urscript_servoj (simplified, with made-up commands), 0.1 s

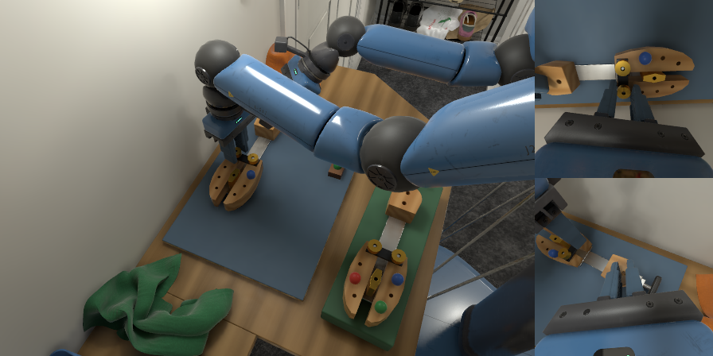R joints -10 5 95 20 -59 152, 594 -59 73, 59 40 -70, 56 -83 1, 13. L joints -15 34 62 0 -97 1, 616 72 66, 0 0 -100, 24 97 0, 26. Torso joints 803. Base. Camera 320 488 672, 28 -51 -82, -91 -40 -6
right: servoj([-0.1753, 0.0922, 1.6593, 0.3415, -1.0326, 2.6523])
right: rq_move(219)
left: servoj([-0.2601, 0.6015, 1.0859, 0.0016, -1.6862, 0.0180])
left: rq_move(183)
set_torso([0.803])
set_base([0.000, 0.000, 0.0000])

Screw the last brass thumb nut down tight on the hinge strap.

right: servoj([-0.1751, 0.0941, 1.6488, 0.3397, -1.0329, 2.6507])
left: servoj([-0.2580, 0.6122, 1.0668, 0.0074, -1.6830, 0.4877])
